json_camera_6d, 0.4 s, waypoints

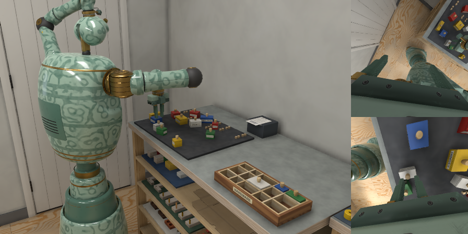R -89 -9 1725, 2 94 34, 79 -23 57, 26. L -449 -424 1735, 7 91 41, 77 21 -60, 110. Base. Camera 680, -1 -94 -34
{"right": {"position": [-0.089, -0.009, 1.725], "rotation": [-0.611, -0.255, 0.750, 0.792, -0.226, 0.568], "gripper": 0.026}, "left": {"position": [-0.449, -0.424, 1.735], "rotation": [0.632, -0.360, 0.686, 0.771, 0.209, -0.601], "gripper": 0.110}, "base": [0.000, 0.000, 0.000]}

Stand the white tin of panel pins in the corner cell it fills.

{"right": {"position": [-0.095, -0.008, 1.728], "rotation": [-0.613, -0.260, 0.746, 0.790, -0.226, 0.570], "gripper": 0.026}, "left": {"position": [-0.449, -0.424, 1.735], "rotation": [0.632, -0.360, 0.686, 0.771, 0.209, -0.602], "gripper": 0.110}, "base": [0.000, 0.000, 0.000]}
